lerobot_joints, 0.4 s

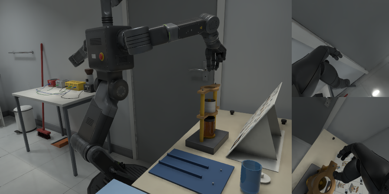R joints 93 127 -82 109 109 -69 -30, 204 -572 363, -2 0 -100, 98 18 -2, 42, tips 15 18 124, 24 76 125, 7 75 125, -10 40 66, -22 39 60. L joints -20 64 43 131 66 -89 26, 331 427 343, 0 0 -100, -99 -10 0, 70, tips 15 -4 124, 24 -89 126, 6 -90 126, -10 -40 66, -22 -39 59. Torso joints 380. Base. Camera -658 -1121 503, 61 75 -27, 77 -64 -5
{"right_j1.pos": 92.9, "right_j2.pos": 127.4, "right_j3.pos": -81.8, "right_j4.pos": 109.5, "right_j5.pos": 109.2, "right_j6.pos": -68.8, "right_j7.pos": -29.9, "right_grip.pos": 44, "right_thumb_x.pos": 15.0, "right_thumb_y.pos": 18.4, "right_thumb_z.pos": 124.2, "right_index_x.pos": 23.5, "right_index_y.pos": 75.6, "right_index_z.pos": 125.5, "right_middle_x.pos": 6.5, "right_middle_y.pos": 75.3, "right_middle_z.pos": 125.4, "right_ring_x.pos": -9.9, "right_ring_y.pos": 39.8, "right_ring_z.pos": 66.4, "right_little_x.pos": -21.5, "right_little_y.pos": 39.1, "right_little_z.pos": 60.1, "left_j1.pos": -19.7, "left_j2.pos": 63.7, "left_j3.pos": 43.4, "left_j4.pos": 131.2, "left_j5.pos": 65.7, "left_j6.pos": -88.8, "left_j7.pos": 25.9, "left_grip.pos": 73, "left_thumb_x.pos": 14.9, "left_thumb_y.pos": -4.1, "left_thumb_z.pos": 124.4, "left_index_x.pos": 23.8, "left_index_y.pos": -88.9, "left_index_z.pos": 125.9, "left_middle_x.pos": 6.2, "left_middle_y.pos": -89.7, "left_middle_z.pos": 125.7, "left_ring_x.pos": -10.2, "left_ring_y.pos": -40.0, "left_ring_z.pos": 66.0, "left_little_x.pos": -21.5, "left_little_y.pos": -39.1, "left_little_z.pos": 59.4, "t1.pos": 380.3, "forward.pos": 0.0, "left.pos": 0.0, "turn_left.pos": 0.0}

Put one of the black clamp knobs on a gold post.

{"right_j1.pos": 93.2, "right_j2.pos": 128.2, "right_j3.pos": -81.8, "right_j4.pos": 109.7, "right_j5.pos": 109.5, "right_j6.pos": -69.0, "right_j7.pos": -30.5, "right_grip.pos": 44, "right_thumb_x.pos": 15.2, "right_thumb_y.pos": 18.3, "right_thumb_z.pos": 124.1, "right_index_x.pos": 23.4, "right_index_y.pos": 75.9, "right_index_z.pos": 125.5, "right_middle_x.pos": 6.5, "right_middle_y.pos": 75.1, "right_middle_z.pos": 125.9, "right_ring_x.pos": -9.3, "right_ring_y.pos": 39.9, "right_ring_z.pos": 66.0, "right_little_x.pos": -21.1, "right_little_y.pos": 39.8, "right_little_z.pos": 59.7, "left_j1.pos": -20.0, "left_j2.pos": 62.9, "left_j3.pos": 44.5, "left_j4.pos": 131.9, "left_j5.pos": 65.8, "left_j6.pos": -89.5, "left_j7.pos": 25.6, "left_grip.pos": 73, "left_thumb_x.pos": 14.9, "left_thumb_y.pos": -4.2, "left_thumb_z.pos": 124.4, "left_index_x.pos": 23.8, "left_index_y.pos": -89.1, "left_index_z.pos": 125.9, "left_middle_x.pos": 6.1, "left_middle_y.pos": -89.9, "left_middle_z.pos": 125.7, "left_ring_x.pos": -10.2, "left_ring_y.pos": -40.0, "left_ring_z.pos": 65.4, "left_little_x.pos": -21.3, "left_little_y.pos": -39.1, "left_little_z.pos": 59.5, "t1.pos": 380.2, "forward.pos": 23.3, "left.pos": 7.2, "turn_left.pos": 0.1}
